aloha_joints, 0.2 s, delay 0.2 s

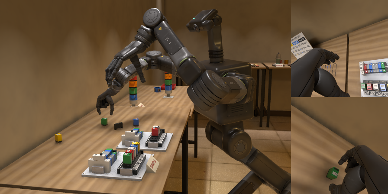R joints 124 67 -124 115 59 -74 89, 495 -370 79, 0 1 -100, 82 -57 -1, 34, tips 15 13 124, 15 80 125, 6 43 74, -10 40 66, -22 40 59. L joints 104 45 -50 103 73 -111 48, 487 232 338, 0 0 -100, -100 0 0, 96, tips 15 12 123, 21 -106 124, 4 -106 125, -13 -107 122, -28 -104 102. Torso joints 223. Base. Camera 689 1307 502, -24 -95 -20, -97 25 -3
[1.819, 0.784, -0.873, 1.794, 1.278, -1.946, 0.831, 1.00, 0.015, 0.012, 0.123, 0.021, -0.106, 0.124, 0.004, -0.106, 0.125, -0.013, -0.107, 0.122, -0.028, -0.104, 0.102, 2.166, 1.164, -2.167, 2.010, 1.025, -1.293, 1.551, 0.35, 0.015, 0.013, 0.124, 0.015, 0.080, 0.125, 0.006, 0.043, 0.074, -0.010, 0.040, 0.066, -0.022, 0.040, 0.059, 0.223, 0.000, 0.000, 0.000]

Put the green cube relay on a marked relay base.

[1.817, 0.785, -0.873, 1.795, 1.278, -1.945, 0.831, 1.00, 0.015, 0.012, 0.123, 0.021, -0.106, 0.124, 0.004, -0.106, 0.125, -0.013, -0.107, 0.122, -0.028, -0.104, 0.102, 2.092, 1.191, -2.117, 1.969, 0.988, -1.266, 1.512, 0.35, 0.015, 0.013, 0.124, 0.015, 0.080, 0.126, 0.007, 0.043, 0.074, -0.010, 0.040, 0.066, -0.022, 0.040, 0.059, 0.223, 0.000, 0.000, 0.000]
